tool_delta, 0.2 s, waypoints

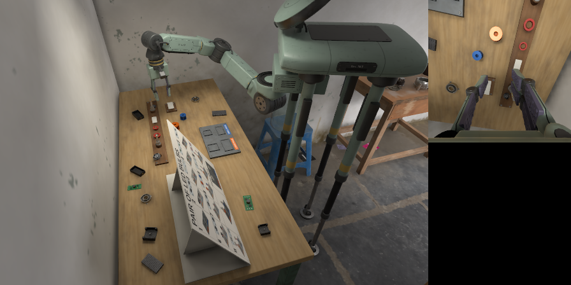R -259 630 1085, 1 100 -1, -90 1 -43, 47. Base. Camera 1657, -2 65 76, 100 3 0

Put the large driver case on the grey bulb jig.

R469553515498499492500 B500500500
